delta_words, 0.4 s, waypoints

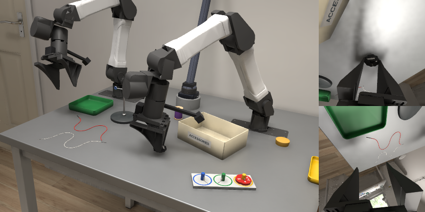R -319 339 1015, 6 83 -55, 89 -29 -34, 75. L 22 434 771, -15 99 4, -24 0 -97, 38. Camera 1257, 2 37 93, 100 -4 0

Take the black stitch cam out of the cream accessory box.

L down 6 tipaway 0 close 3
